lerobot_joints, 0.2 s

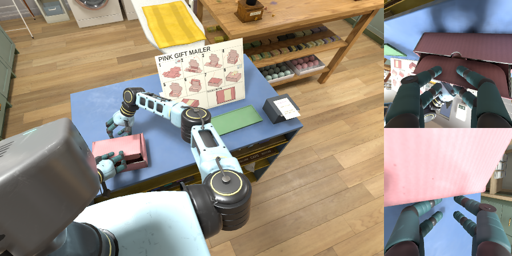R joints 68 13 -82 49 107 -66 -62, 557 9 847, -11 57 -81, 8 82 57, 20, tips 18 -18 130, 19 18 130, -19 18 130, -19 -18 130. L joints 76 41 -111 135 8 -64 14, 405 12 911, 64 -42 -64, 34 91 -26, 25, tips 19 23 132, 19 -19 131, -19 -19 131, -19 18 131. Torso joints 710. Base. Camera -8 -121 1627, 52 -21 -83, -35 -94 2
{"right_j1.pos": 67.8, "right_j2.pos": 13.0, "right_j3.pos": -81.6, "right_j4.pos": 48.8, "right_j5.pos": 106.7, "right_j6.pos": -65.8, "right_j7.pos": -62.4, "right_grip.pos": 18, "right_thumb_x.pos": 18.3, "right_thumb_y.pos": -18.0, "right_thumb_z.pos": 130.2, "right_index_x.pos": 18.6, "right_index_y.pos": 18.3, "right_index_z.pos": 130.1, "right_middle_x.pos": -18.6, "right_middle_y.pos": 18.0, "right_middle_z.pos": 130.2, "right_ring_x.pos": -18.6, "right_ring_y.pos": -18.2, "right_ring_z.pos": 130.1, "left_j1.pos": 75.9, "left_j2.pos": 41.5, "left_j3.pos": -111.1, "left_j4.pos": 135.3, "left_j5.pos": 8.4, "left_j6.pos": -63.5, "left_j7.pos": 14.4, "left_grip.pos": 23, "left_thumb_x.pos": 18.9, "left_thumb_y.pos": 22.9, "left_thumb_z.pos": 132.3, "left_index_x.pos": 18.6, "left_index_y.pos": -18.7, "left_index_z.pos": 131.3, "left_middle_x.pos": -18.6, "left_middle_y.pos": -19.4, "left_middle_z.pos": 131.5, "left_ring_x.pos": -18.6, "left_ring_y.pos": 17.7, "left_ring_z.pos": 131.2, "t1.pos": 710.0, "forward.pos": 0.0, "left.pos": 0.0, "turn_left.pos": 0.0}

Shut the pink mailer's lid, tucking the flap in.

{"right_j1.pos": 67.7, "right_j2.pos": 13.1, "right_j3.pos": -81.6, "right_j4.pos": 49.1, "right_j5.pos": 106.6, "right_j6.pos": -65.8, "right_j7.pos": -62.4, "right_grip.pos": 20, "right_thumb_x.pos": 18.3, "right_thumb_y.pos": -19.9, "right_thumb_z.pos": 130.4, "right_index_x.pos": 18.6, "right_index_y.pos": 18.9, "right_index_z.pos": 130.1, "right_middle_x.pos": -18.6, "right_middle_y.pos": 19.2, "right_middle_z.pos": 131.1, "right_ring_x.pos": -18.6, "right_ring_y.pos": -19.4, "right_ring_z.pos": 130.9, "left_j1.pos": 82.3, "left_j2.pos": 41.5, "left_j3.pos": -109.1, "left_j4.pos": 133.0, "left_j5.pos": 29.6, "left_j6.pos": -58.0, "left_j7.pos": 9.8, "left_grip.pos": 23, "left_thumb_x.pos": 17.9, "left_thumb_y.pos": 22.4, "left_thumb_z.pos": 132.3, "left_index_x.pos": 18.6, "left_index_y.pos": -19.8, "left_index_z.pos": 130.5, "left_middle_x.pos": -18.6, "left_middle_y.pos": -19.3, "left_middle_z.pos": 131.5, "left_ring_x.pos": -18.6, "left_ring_y.pos": 22.5, "left_ring_z.pos": 132.0, "t1.pos": 709.5, "forward.pos": -0.1, "left.pos": 0.1, "turn_left.pos": 0.0}
